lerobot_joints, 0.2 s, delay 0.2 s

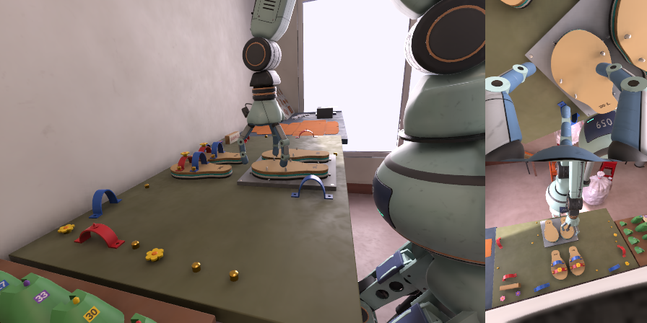R joints 7 16 135 3 21 149, 316 -41 69, 0 0 -100, -93 -37 0, 103, tips 0 -60 147, 51 29 146, -52 30 146. Torso joints 261. Base. Camera 161 571 254, 33 -90 -29, -94 -32 -8
{"j1.pos": 6.9, "j2.pos": 16.0, "j3.pos": 134.6, "j4.pos": 2.9, "j5.pos": 21.0, "j6.pos": 148.7, "grip.pos": 73, "thumb_x.pos": 0.0, "thumb_y.pos": -59.9, "thumb_z.pos": 146.8, "index_x.pos": 51.2, "index_y.pos": 29.4, "index_z.pos": 146.3, "middle_x.pos": -51.9, "middle_y.pos": 29.7, "middle_z.pos": 146.3, "t1.pos": 260.6, "forward.pos": 0.0, "left.pos": 0.0, "turn_left.pos": 0.0}

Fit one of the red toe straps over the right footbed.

{"j1.pos": -3.0, "j2.pos": 18.5, "j3.pos": 127.3, "j4.pos": -1.6, "j5.pos": 25.7, "j6.pos": 155.7, "grip.pos": 52, "thumb_x.pos": 0.0, "thumb_y.pos": -50.9, "thumb_z.pos": 146.9, "index_x.pos": 34.4, "index_y.pos": 19.9, "index_z.pos": 146.4, "middle_x.pos": -34.5, "middle_y.pos": 20.2, "middle_z.pos": 146.3, "t1.pos": 260.6, "forward.pos": 0.0, "left.pos": 0.0, "turn_left.pos": 0.0}
